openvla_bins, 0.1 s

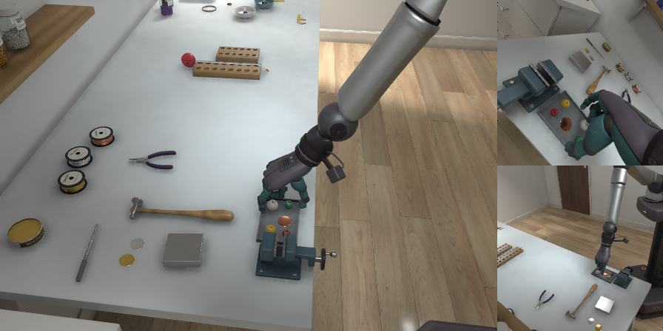R 76 90 994, 8 71 70, -99 14 -3, 47, tips 16 4 124, 15 89 124, 6 43 73, -10 40 65, -21 39 57. Camera 748, 0 -77 -64

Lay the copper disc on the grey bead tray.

129 120 125 139 125 131 125 128 128 128 128 128 128 128 128 128 128 128 128 128 128 128
